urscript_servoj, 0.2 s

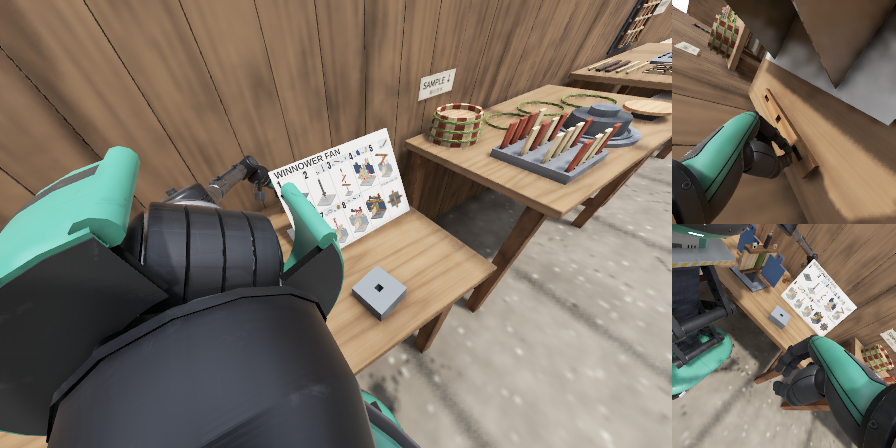R joints 68 50 -50 112 106 -86 -44, 399 -99 269, 0 0 -100, -23 97 0, 11, tips 15 34 124, 24 60 125, 7 60 125, -10 40 66, -21 39 60. L joints 152 117 -139 46 104 -53 -90, 234 806 42, 0 32 -95, -98 17 5, 0, tips 13 -41 123, 19 -52 125, 6 -44 68, -10 -41 61, -22 -40 55. Torso joints 251. Base. Head 60 41. Camera 93 73 567, 30 66 -69, 86 -50 -10
servoj([1.1894, 0.8650, -0.8809, 1.9593, 1.8466, -1.5055, -0.7754]) # right
rq_move(225) # right
set_thumb([0.015, 0.034, 0.124]) # right
set_index([0.024, 0.060, 0.125]) # right
set_middle([0.007, 0.060, 0.125]) # right
set_ring([-0.010, 0.040, 0.066]) # right
set_little([-0.021, 0.039, 0.060]) # right
servoj([2.6519, 2.0503, -2.4179, 0.8011, 1.8192, -0.9288, -1.5709]) # left
rq_move(255) # left
set_thumb([0.013, -0.041, 0.123]) # left
set_index([0.019, -0.052, 0.125]) # left
set_middle([0.006, -0.044, 0.068]) # left
set_ring([-0.010, -0.041, 0.061]) # left
set_little([-0.022, -0.040, 0.055]) # left
set_torso([0.251])
set_base([0.000, 0.000, 0.0000])
set_head([1.0465, 0.7070])

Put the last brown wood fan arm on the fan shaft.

set_thumb([0.015, 0.033, 0.124]) # right
set_little([-0.021, 0.038, 0.060]) # right
servoj([2.7171, 2.0510, -2.4755, 0.7576, 1.8236, -0.9202, -1.6012]) # left
set_thumb([0.014, -0.044, 0.122]) # left
set_index([0.019, -0.049, 0.124]) # left
set_middle([0.006, -0.044, 0.067]) # left
set_ring([-0.010, -0.042, 0.060]) # left
set_little([-0.021, -0.040, 0.054]) # left
set_base([0.000, 0.000, -0.0003])
set_head([1.0453, 0.7074])
